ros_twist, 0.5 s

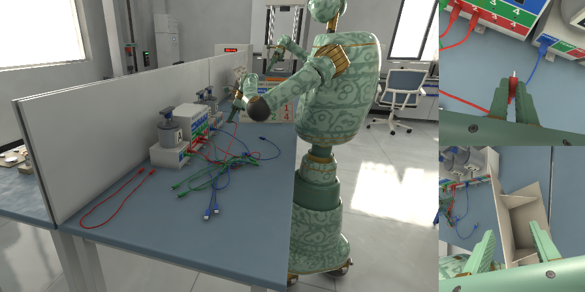R 353 -458 314, 35 55 -76, 26 -83 -49, 50. L 460 130 119, 43 6 -90, 15 -99 1, 11. Base. Camera 148 1287 499, 27 -87 -40, -95 -30 1

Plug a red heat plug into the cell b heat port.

right_twist: {linear: {x: 0.000, y: 0.000, z: 0.000}, angular: {x: 0.00, y: 0.00, z: 0.00}}
right_gripper: {position: 0.050}
left_twist: {linear: {x: 0.050, y: -0.191, z: -0.070}, angular: {x: 0.00, y: 0.01, z: -0.24}}
left_gripper: {position: 0.000}
cmd_vel: {linear: {x: 0.000, y: 0.000}, angular: {z: 0.000}}
